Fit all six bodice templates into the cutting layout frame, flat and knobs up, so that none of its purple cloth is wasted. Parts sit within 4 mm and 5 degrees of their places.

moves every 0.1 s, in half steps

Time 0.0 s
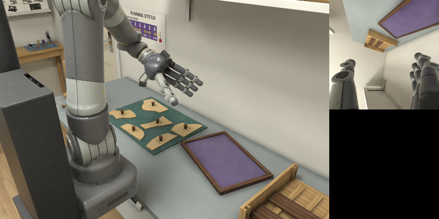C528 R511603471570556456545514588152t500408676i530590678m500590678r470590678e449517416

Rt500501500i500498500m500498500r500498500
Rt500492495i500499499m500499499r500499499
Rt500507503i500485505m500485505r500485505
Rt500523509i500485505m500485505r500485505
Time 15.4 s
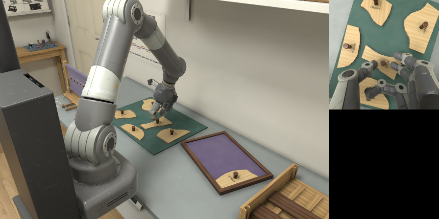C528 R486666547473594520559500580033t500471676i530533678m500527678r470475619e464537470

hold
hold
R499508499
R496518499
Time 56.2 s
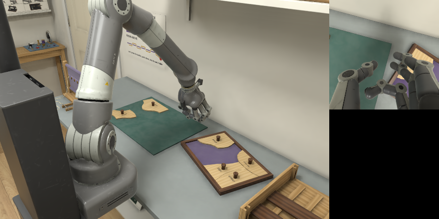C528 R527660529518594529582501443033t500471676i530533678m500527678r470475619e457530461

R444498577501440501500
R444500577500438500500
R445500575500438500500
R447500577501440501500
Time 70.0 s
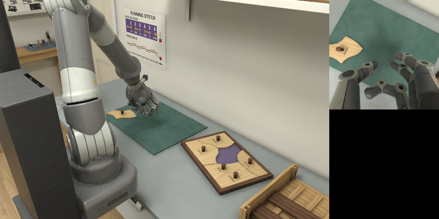C528 R468660543516592536592499460032t500471676i530533678m500527678r470475619e430526454

R432498565503442503500
R431498564503442503500
R434500564503440503500
R435502563503442503500
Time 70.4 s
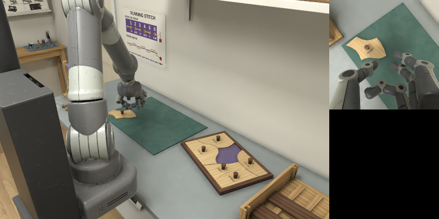C528 R453660557499591540600499505032t500471676i530533678m500527678r470475619e439527460

R440504561503446503500
R448512550503454503500
R461518540501464504500
R475524526501478504500
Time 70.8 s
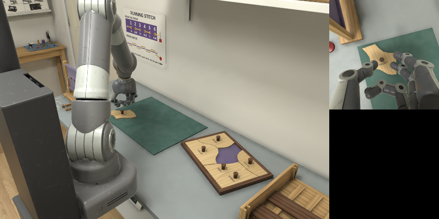C528 R440662568484591538592499540032t500471676i530533678m500527678r470475619e446533469

R487526516501488501500
R493520507501494501500
R499512501
hold
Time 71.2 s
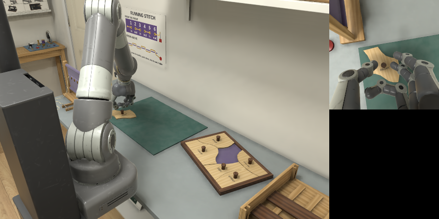C528 R438666571481591538589500545032t500471676i530533678m500527678r470475619e448536473

hold
hold
R503510497
R503522497
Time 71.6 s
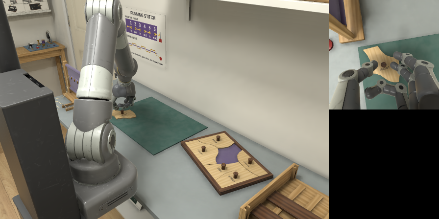C528 R439668570481591538589500545032t500471676i530533678m500527678r470475619e449536473

R501526499
R500522500
R499516499
R501512499
